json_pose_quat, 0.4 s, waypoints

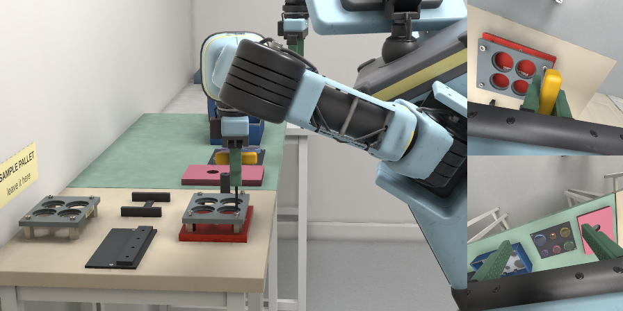R 375 -398 247, 0 0 -100, 0 100 0, 110. L 410 155 120, 0 -1 -100, -22 97 -1, 15. Base. Camera 127 1398 511, 22 -94 -26, -98 -22 -2
{"right": {"position": [0.375, -0.398, 0.247], "rotation": [0.000, 0.000, 1.000, 0.000], "gripper": 0.110}, "left": {"position": [0.410, 0.155, 0.120], "rotation": [0.001, -0.113, 0.994, -0.003], "gripper": 0.015}, "base": [0.000, 0.000, 0.000]}

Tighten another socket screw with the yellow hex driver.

{"left": {"position": [0.410, 0.155, 0.122], "rotation": [-0.001, -0.529, 0.849, -0.005], "gripper": 0.000}}
